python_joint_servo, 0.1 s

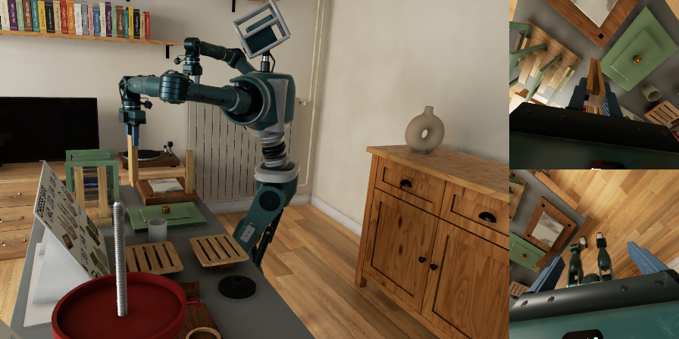R joints 123 36 -95 103 -61 98 -112, 397 -126 421, 0 0 -100, 0 -100 0, 110. L joints 111 63 -110 104 99 -87 -79, 444 324 263, 0 1 -100, -88 48 1, 26. Torso joints 441. Base. Camera -329 1637 593, 22 -94 -27, -97 -24 6
right.servo_j([2.144, 0.625, -1.652, 1.801, -1.059, 1.712, -1.948])
right.gripper.move(0.110)
left.servo_j([1.936, 1.098, -1.920, 1.817, 1.720, -1.518, -1.380])
left.gripper.move(0.026)
torso.move(0.441)
base.move(0.000, 0.000, 0.000)

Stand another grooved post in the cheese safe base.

left.servo_j([1.926, 1.098, -1.903, 1.911, 1.715, -1.508, -1.450])
left.gripper.move(0.000)
